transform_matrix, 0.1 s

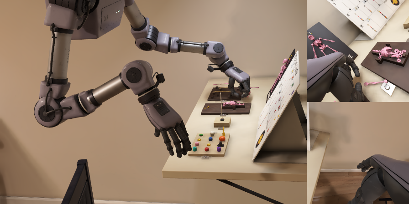R 326 -305 162, -8 23 -97, 84 -50 -19, 96, tips 15 -12 123, 26 105 124, 5 106 125, -16 106 122, -40 102 103. L 446 495 19, 8 -4 -100, -91 41 -9, 6, tips 15 -32 109, 22 -61 109, 5 -43 74, -11 -40 66, -27 -38 60. Base. Camera 668 -1573 724, -27 91 -32, 96 25 -11
right matrix: 0.533 0.842 -0.084 0.326 0.832 -0.505 0.229 -0.305 0.150 -0.192 -0.970 0.162; gripper: 0.096; thumb: 0.015 -0.012 0.123; index: 0.026 0.105 0.124; middle: 0.005 0.106 0.125; ring: -0.016 0.106 0.122; little: -0.040 0.102 0.103
left matrix: -0.413 -0.908 0.079 0.446 -0.911 0.411 -0.036 0.495 0.001 -0.087 -0.996 0.019; gripper: 0.006; thumb: 0.015 -0.032 0.109; index: 0.022 -0.061 0.109; middle: 0.005 -0.043 0.074; ring: -0.011 -0.040 0.066; little: -0.027 -0.038 0.060
base: 0.000 0.000 0.000

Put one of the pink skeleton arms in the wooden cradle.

left matrix: -0.413 -0.909 0.054 0.442 -0.911 0.412 -0.022 0.491 -0.002 -0.058 -0.998 0.014; thumb: 0.015 -0.031 0.109; index: 0.022 -0.062 0.110; middle: 0.005 -0.044 0.074; ring: -0.011 -0.040 0.067; little: -0.027 -0.038 0.059
